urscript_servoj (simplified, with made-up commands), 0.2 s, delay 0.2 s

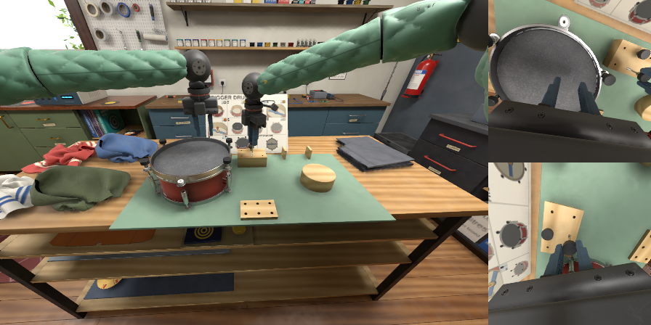R joints 129 21 -126 97 -55 70 119, 778 -22 129, 0 0 -100, -87 -49 0, 24. L joints 118 43 -102 107 111 -91 -109, 719 157 190, 0 0 -100, 14 -99 0, 35. Torso joints 482. Base. Head 1 32. Camera 153 3 422, 84 1 -54, 2 -100 0
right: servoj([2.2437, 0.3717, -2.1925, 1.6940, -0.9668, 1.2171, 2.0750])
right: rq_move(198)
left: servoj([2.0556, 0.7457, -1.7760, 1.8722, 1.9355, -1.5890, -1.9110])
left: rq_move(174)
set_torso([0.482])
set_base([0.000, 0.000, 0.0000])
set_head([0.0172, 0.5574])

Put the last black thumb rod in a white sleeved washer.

right: servoj([2.2655, 0.4641, -2.1705, 1.6972, -0.9758, 1.3001, 1.8416])
right: rq_move(254)
left: servoj([2.0519, 0.7147, -1.7812, 1.8470, 1.9388, -1.5784, -1.8511])
set_base([0.000, 0.000, 0.0001])
set_head([0.0202, 0.5574])
